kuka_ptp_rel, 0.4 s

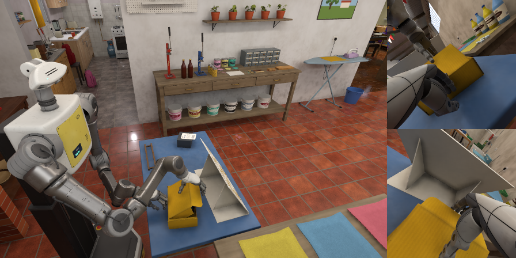R joints 41 18 -51 95 19 -86 57, 647 -23 916, -12 -1 -99, 99 10 -12, 104, tips 9 -10 133, 25 111 135, 6 113 136, -11 113 131. L joints -3 -1 -55 91 -59 -60 72, 477 -52 817, 41 1 -91, -91 -1 -41, 25, tips 15 -30 134, 25 -71 135, 6 -73 136, -11 -71 132. Torso joints 833. Base. Camera 646 -816 1821, 2 84 -54, 100 -2 0

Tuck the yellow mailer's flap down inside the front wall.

R: PTP_REL {A1 -6.93, A2 2.89, A3 -4.38, A4 11.33, A5 -18.76, A6 3.18, A7 5.70}
L: PTP_REL {A1 0.06, A2 0.00, A3 0.05, A4 -0.05, A5 0.09, A6 0.03, A7 -0.01}
L: GRIP(24.5)
L: SET_middle({middle_x 0.0, middle_y 3.6, middle_z -0.6})
